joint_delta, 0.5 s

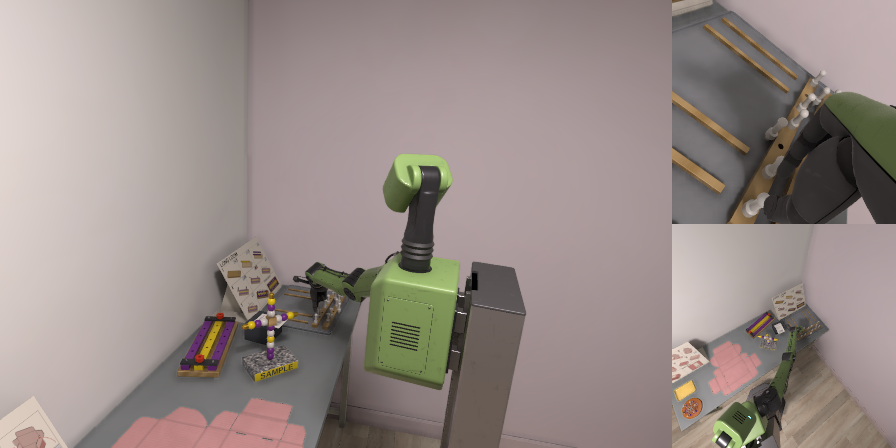R joints 43 43 30 -58 56, 507 -676 96, 0 0 -100, 15 -99 0, 9, tips 15 30 124, 15 64 125, 6 43 74, -10 40 66. Torso joints 756. Base. Camera -27 811 895, 29 -92 -26, -95 -32 6

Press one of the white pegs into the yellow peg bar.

R500502510490499501t500500500i500500500m500500499r500500499 T481 B500500500
